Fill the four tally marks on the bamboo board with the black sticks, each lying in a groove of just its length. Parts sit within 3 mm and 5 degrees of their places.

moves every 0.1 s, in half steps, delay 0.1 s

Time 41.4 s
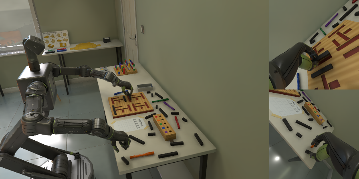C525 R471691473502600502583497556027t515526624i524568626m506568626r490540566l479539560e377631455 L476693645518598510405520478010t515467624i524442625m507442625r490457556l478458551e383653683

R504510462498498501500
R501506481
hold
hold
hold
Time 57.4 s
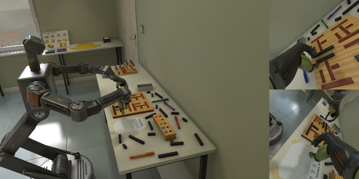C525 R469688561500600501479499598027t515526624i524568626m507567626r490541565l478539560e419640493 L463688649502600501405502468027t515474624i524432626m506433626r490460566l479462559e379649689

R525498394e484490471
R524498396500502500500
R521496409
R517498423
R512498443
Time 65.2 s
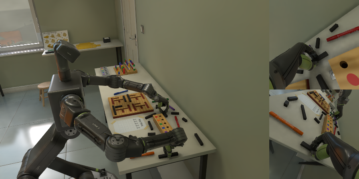C525 R532705477500600502480498598010t515533624i524558626m506558625r490540563l479539557e473646424 L539704587502600500406502466010t515467624i524442625m506442625r490460564l479461557e452657623

Rl501501498 Li498510497r500500497l500500498
Rr500500497l500500498 Lr500500497l500500498
hold
R498496501r500501497l500500498 Lr500499497l500499498
R498488501e502490499 L498488501e504488501
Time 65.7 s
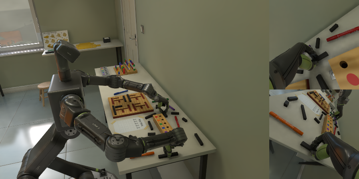C525 R532705477500600502480498598010t515533624i523558626m507557625r490540559l479540554e473646424 L539704587502600500406502466010t515467624i524442626m507442625r490460559l479460553e452656623

R499480502500502500500 L496478501
R499476504500508500500t501517495r500501498l500501499 L489466499500506500500r500499498l500499499
R500478506502516499500 L481456491501512502500
R500478508504524499500 L466440480501518502500
R501478510504532499500r499501499l500501499 L449432472498526501500r500498499
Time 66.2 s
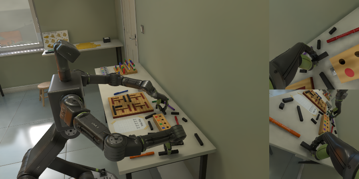C525 R533700478500600503489497599010t515533624i523558626m507557625r490542557l478541552e472644423 L537696585501600501404502472010t515467624i524442626m507442625r490458556l478458551e452653625

R501478512504536499500 L434440464498530501500
R502476514503538497500 L425456458501530502500
R502478516503538497500 L427482458501528502500e483492523
R504478515503538497500 L436500463499524502500
R505480517503538497500 L453510473499518502500
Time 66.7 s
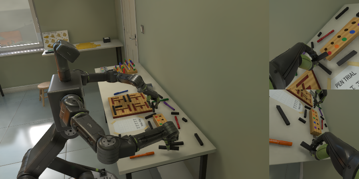C525 R534695481503600506523494597010t515533624i523558626m507557625r490542556l478542551e466641417 L519686574501600500400501498010t515467624i524442626m507442625r490457556l478458551e447649633

R505482519503538497500 L469512484499512502500
R505482519503538497500 L483508492
R503482520503538497500
R504484522503538497500
R504486522503538497500
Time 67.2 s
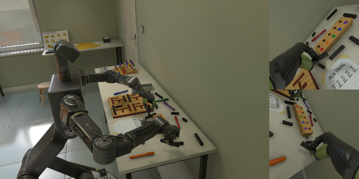C525 R536691486508599506555490583010t515533624i523558626m507557625r490542556l478542551e463639414 L513688571500600500400500505010t515467624i524442626m507442625r490457556l478458551e445651635

R504488524501540496500e507492504
R506490523501540496500
R507490525503538495500
R506492523501538498500
R507494525501540496500
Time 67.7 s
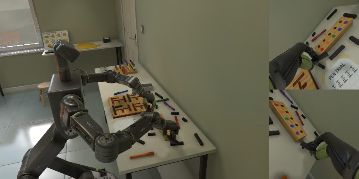C525 R538688492514599504581486558010t515533624i523558626m507557625r490542556l478542551e465638415 L513688571500600500400500505010t515467624i524442626m507442625r490457556l478458551e445651635

R507496525501540496500
R507496527501538496500
R509494527499538496500
R507496527499540496500
R507498525498538494500e538512548
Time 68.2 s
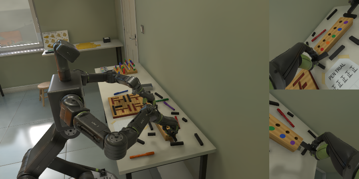C525 R541688499518598499595482525010t515533624i523558626m507557625r490542556l478542551e473642423 L513688571500600500400500505010t515467624i524442626m507442625r490457556l478458551e445651635

R506498523498534494500
R506498521499528496500
R505498517498520499500
R502498516498512501500
R501496510500506500500
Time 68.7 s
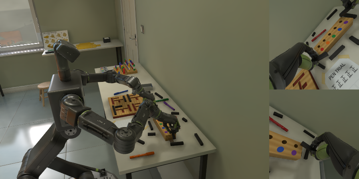C525 R543688504520598492598479499010t515533624i523558626m507557625r490542556l478542551e481646434 L513688571500600500400500505010t515467624i524442626m507442625r490457556l478458551e445651635

hold
hold
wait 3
R500500500
hold
R498498499
